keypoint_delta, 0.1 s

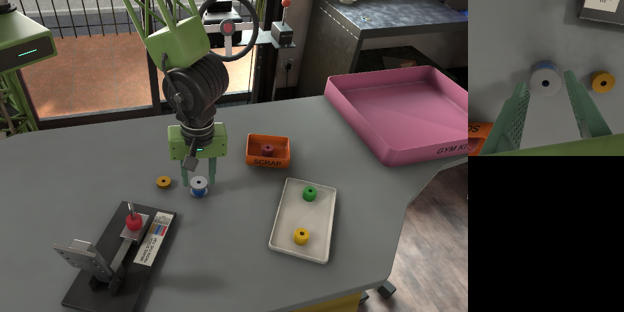R -47 576 544, 0 100 0, -99 0 -17, 45. Base. Camera 613, 3 67 74, 100 -5 0

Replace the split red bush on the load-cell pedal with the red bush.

R500519499501500500501500500 B500500500
